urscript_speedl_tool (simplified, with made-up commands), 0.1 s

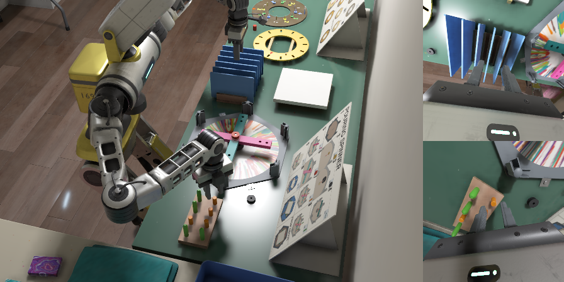R -48 1155 952, 0 100 0, 88 0 48, 31. L 47 1043 1506, 0 100 0, -28 0 -96, 41. Base. Camera 1227, -3 70 71, 100 5 0

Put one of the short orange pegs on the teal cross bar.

right: speedl(in_tool([0.006, 0.004, 0.020, 0.00, 0.00, 0.00]), a=5)
right: rq_move(183)
left: speedl(in_tool([0.000, 0.000, 0.000, 0.00, 0.00, 0.00]), a=5)
left: rq_move(159)
set_base([0.000, 0.000, 0.00])
